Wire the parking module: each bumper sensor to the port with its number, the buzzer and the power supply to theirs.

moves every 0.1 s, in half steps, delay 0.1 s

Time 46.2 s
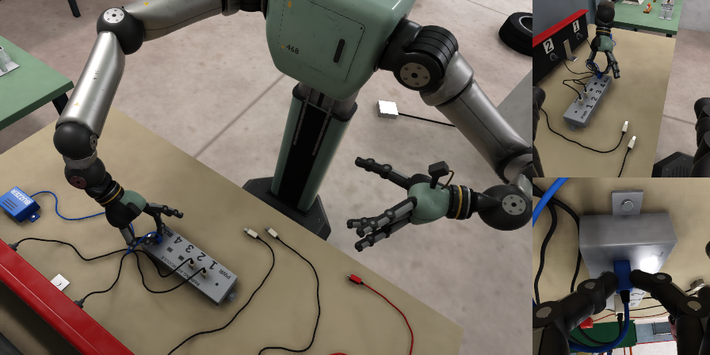C554 R450699342553581476546496589007t500489642i523577646m500514646r477578645e428614429 L557623335407528524526505596126t500576645i523397629m500426647r477397629e666638372

hold
hold
R501516504
R501510504
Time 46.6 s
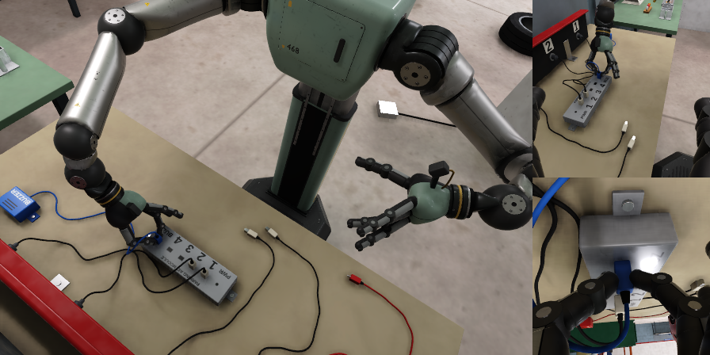C554 R450699341553581476546496589007t500489642i523577646m500514646r477578645e428615428 L557623336407528524526505596126t500576645i523397629m500426647r477397629e666638372

R501506504
R499500506
R499498506
R501496504
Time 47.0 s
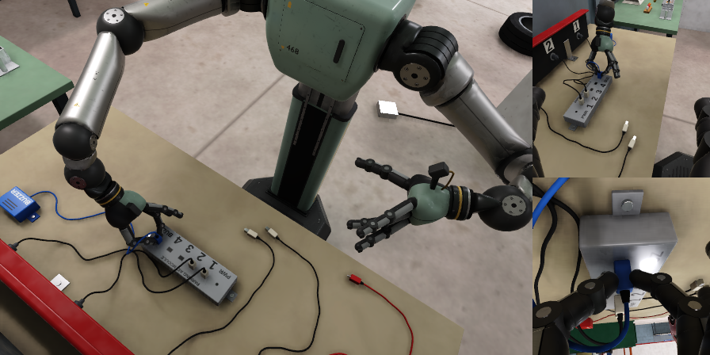C554 R450698342553581477546495589007t500489642i523577646m500514646r477578645e428614429 L557623335407528524526505596126t500576645i523397629m500426647r477397629e666638372

hold
hold
hold
Rt500535475i500501499m500448453r500501499 L498506507t500498500m500502500
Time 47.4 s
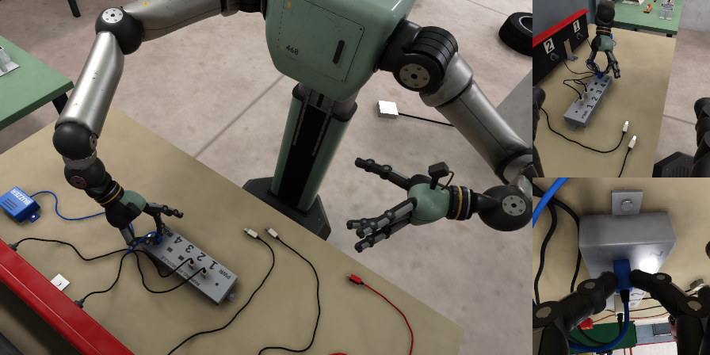C554 R450698342553582477546495589007t500489642i523577646m500514646r477578645e428614429 L557623335407528524526505596126t500576645i523397629m500426647r477397629e666638372

R499496506499498498500t500526484i500507496m500457469r500507496 L493516508499502498500t500495500m500505500
Rt500505497i500514492m500483491r500514492 L487526510498504497500t500492500m500508500
R500496503499500498500t500489502i500522486m500506500r500518489 L486534511495508494500t500490500m500510500
R500498503t500487502m500510501r500516489 L484542512494510492500t500490500m500510500
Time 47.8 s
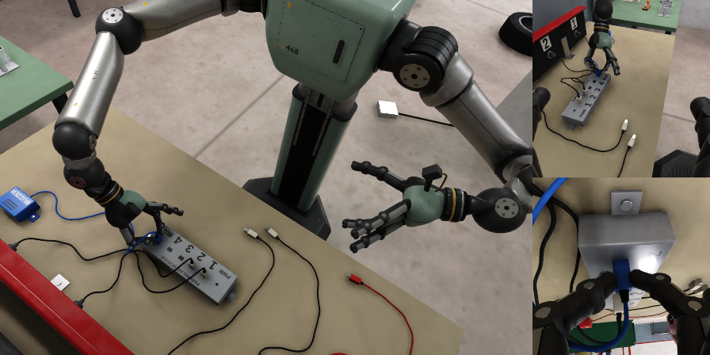C554 R450698342554581477545495589009t500487643i523583642m500513646r477584642e428614429 L555627336408529525528505596121t500570645i523397629m500432647r477397629e666638372

R500498503499500498500t500488502i500512491m500511501r500512491 L484546512494510492500t500491500m500510500
R500500503499500498500t500493501m500507501 L486548511494510492500t500493500m500510500
R500498503499500498500t500498500m500502500 L485548510492510493500t500494500m500511500
R497486505499500498500m500499500 L485548510494510492500t500494499m500511500
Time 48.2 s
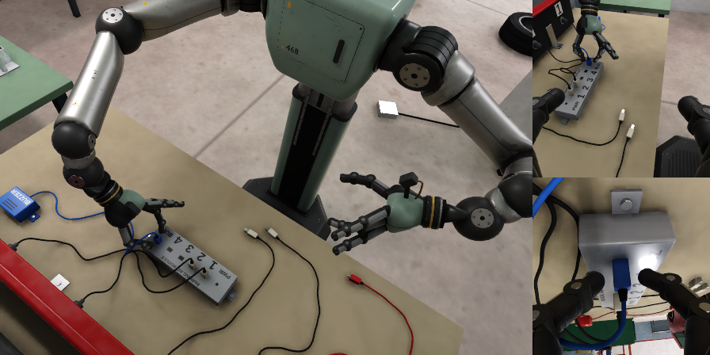C554 R450698342555580476546495589030t500475645i523601630m500523647r477602630e427614429 L552637338412535531535508593098t500560646i523397629m500444647r477397629e667633369

R492472509499500498500t500501500 L486550511494512492500t500493499m500511500
R484456512498500497500 L487548510494512492500t500492499m500511500
R480444516499500496500 L487548510495510494500t500492500m500511500
R473428524499500496500 L487548510495510494500t500491500m500512500
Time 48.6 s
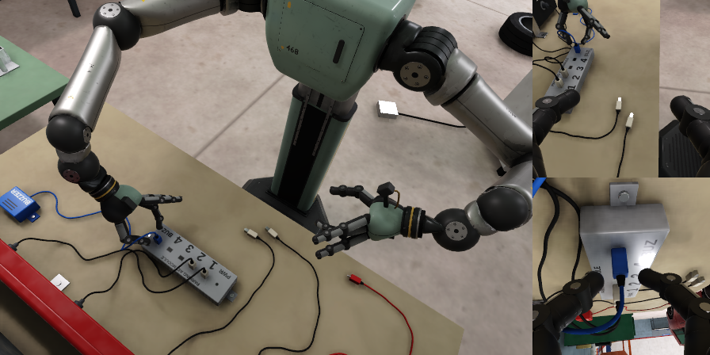C554 R448693343556579475546495589029t500476645i523602629m500523646r477603629e426612432 L549648339417541537544510589077t500552645i523397629m500458647r477397629e666627364

R466420534498500494500 L489548509494510492500t500491500m500512500
R460416549497500492500 L489550509494510492500t500491500m500512500
R454422561497500492500 L490550510495510494500t500491500m500505500
R449434575497500492500 L489548511495510494500t500490500m500505500
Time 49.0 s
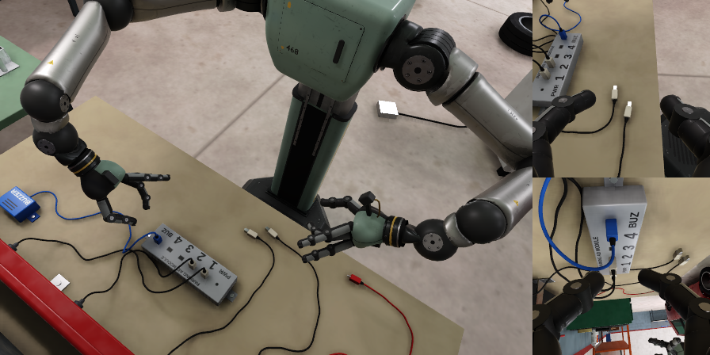C554 R441677349559577474546495589029t500476645i523602629m500522646r477603629e420604440 L546659340422547541551510585053t500543645i523397629m500472647r477397629e663624359

R450448585497498492500e478470566 L487548510495510494500t500489500m500504500
R452466588497498492500e482466568 L487550510495510494500t500489500
R459482580498500494500 L487550510496508495500t500498499m500503499
R469492565498500494500 L489552509496508495500t500489497i500502501m500518494r500502501
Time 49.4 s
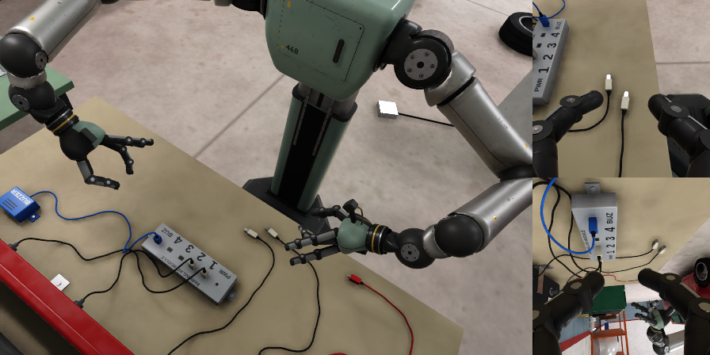C554 R431665366563573472545495589029t500476645i523602629m500522646r477603629e415598456 L543670342428552546558511581037t500532645i523397629m500477647r477397629e657631355

R480498546 L491550507496508495500t500498500i500500499m500500499r500500499
R490500526 L491550507496508495500t500496500i500499499m500496501r500499499
L491550507495506497500t500498501
L492550509498506497500
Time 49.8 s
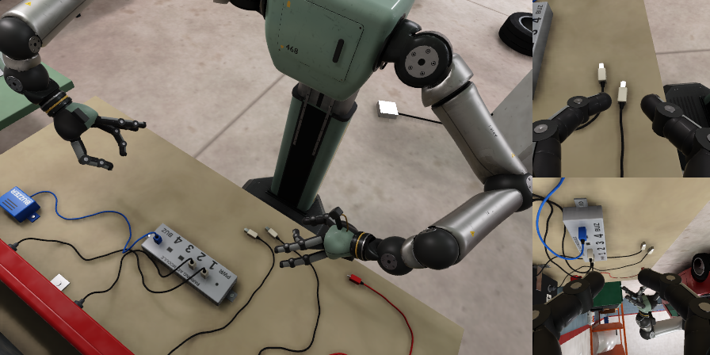C554 R425664376564571471545495589029t500476645i523602629m500522646r477603629e413597464 L541682344432555549563510577027t500527644i523398629m500482645r477398629e651637353

L492550509498506497500
L491548507
L493544508
L495536507
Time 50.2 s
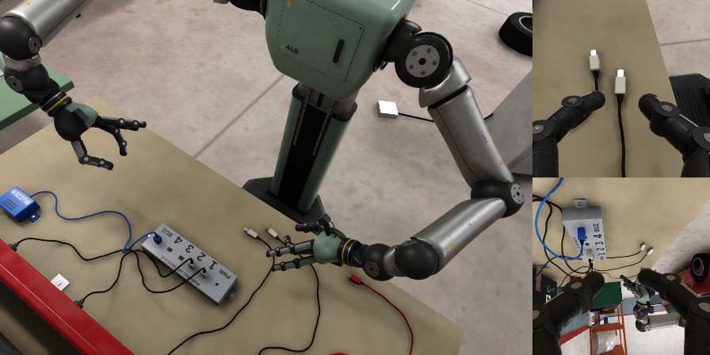C554 R425664376564571472545495589029t500476645i523602629m500522646r477603629e413597464 L538693345435557550567511574028t500524645i523397629m500478646r477397629e646642352

L497530505
L497522505
L498514504
L500508503
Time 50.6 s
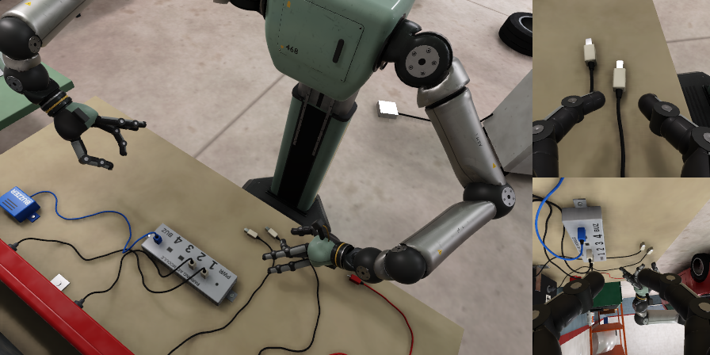C554 R425664377564571472545495589029t500476645i523602629m500522646r477603629e413597464 L537700346435557550567510574028t500524645i523397629m500478646r477397629e644645353

hold
hold
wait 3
R504498502 L502496503
hold
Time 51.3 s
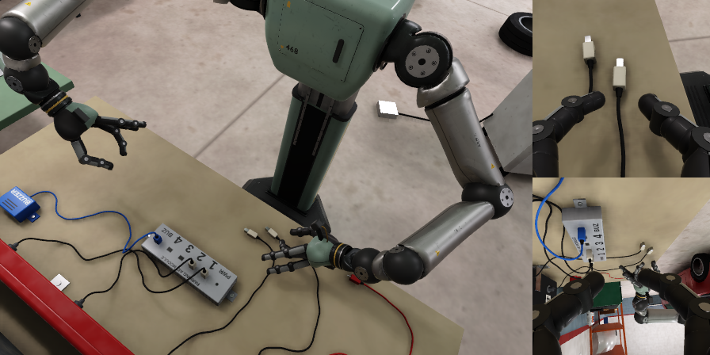C554 R425664376565571472545495589029t500476645i523602629m500522646r477603629e413597464 L537701346435557550567511574028t500524645i523397629m500478646r477397629e643646353

hold
hold
L492500506500498500500
L482502509
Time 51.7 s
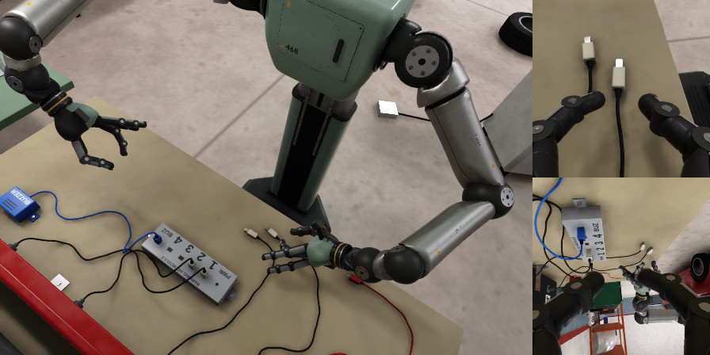C554 R426664376565571472545495589029t500476645i523602629m500522646r477603629e413597464 L537701347435557550566511574028t500524645i523397629m500478646r477397629e644646353

L475504514500498500500
L472508517
L476514518
L481518518
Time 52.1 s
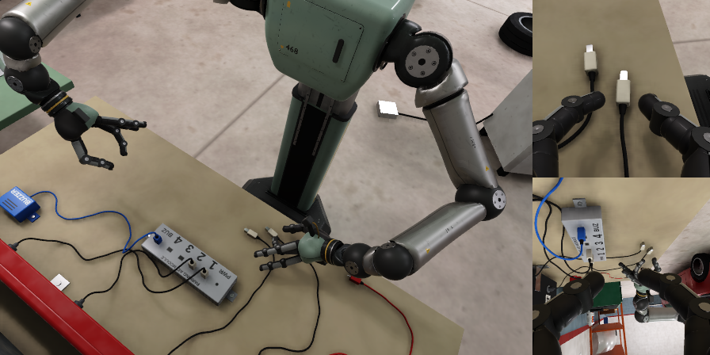C554 R426664376565571472545495589029t500476645i523602629m500522646r477603629e413597464 L531703349435557549566510575028t500524645i523397629m500478646r477397629e641648353

L488518514
L495516509
L498508504
L500502503
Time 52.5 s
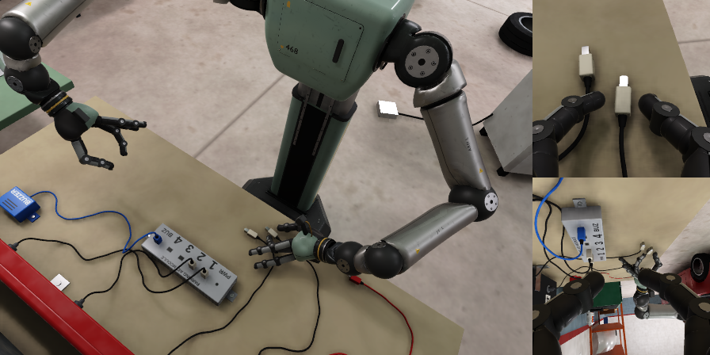C554 R426664376565571472545495589029t500476645i523602629m500522646r477603629e413597464 L529707352435557549566510575028t500524645i523397629m500478646r477397629e639651354

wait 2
L501500502
L501504502
L501508502
L503510500
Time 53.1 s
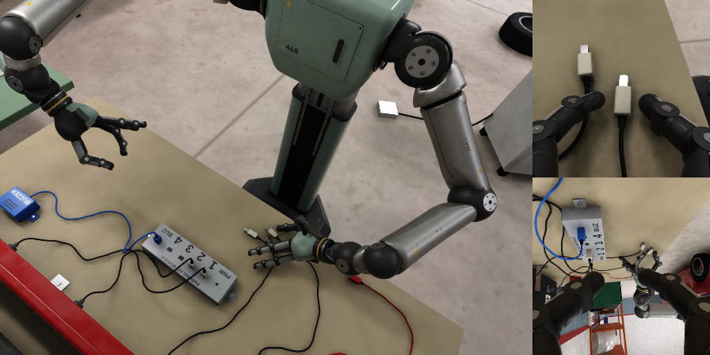C554 R426664377565571472545495589029t500476645i523602629m500522646r477603629e413597464 L529707352435557549565510575028t500524645i523397629m500478646r477397629e639652354

L503510500
L501510502
L501498502
hold
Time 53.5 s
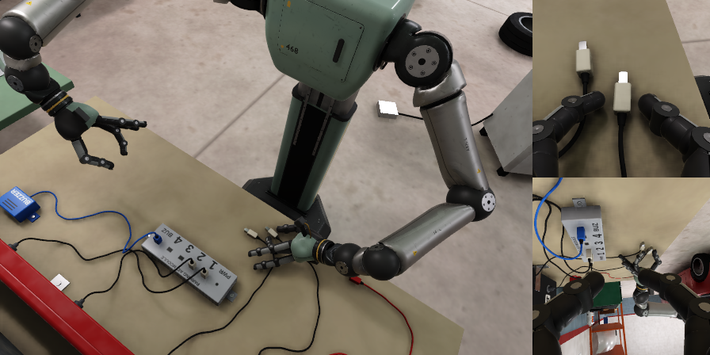C554 R426664377564571472545495589029t500476645i523602629m500522646r477603629e413597464 L529709352434557550566510575028t500524644i523397629m500478646r477397629e638652355

hold
hold
hold
hold
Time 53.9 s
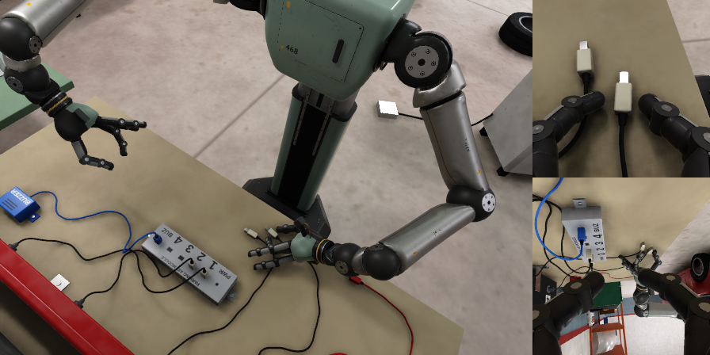C554 R426664376565571472545495589029t500476645i523602629m500522646r477603629e413597464 L529708352435557549565510575028t500524645i523397629m500478646r477397629e638652355

Lt500498500m500502500
Lt500495500m500504500
hold
Lt500495500m500504500
Lt500495500m500504500
